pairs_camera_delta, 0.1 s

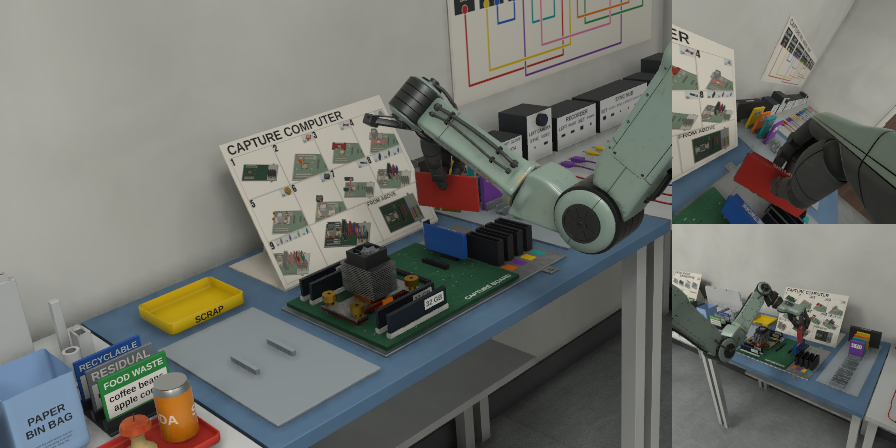R 205 -89 1624, 14 78 61, 51 -58 64, 12, tips 19 40 149, 30 71 150, 8 70 149, -13 51 67. Base. Camera 1493, -11 -93 -36

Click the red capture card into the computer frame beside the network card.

position x=-21 y=+6 z=-25 rotation rx=-0.1 ry=+8.4 rz=+3.0 grip=-12 thumb thumb_x=+1 thumb_y=+14 thumb_z=-4 index index_x=-1 index_y=-8 index_z=-3 middle middle_x=+0 middle_y=-7 middle_z=-3 ring ring_x=+0 ring_y=+0 ring_z=+0 | base forward=+0 left=+0 turn_left=+0.0
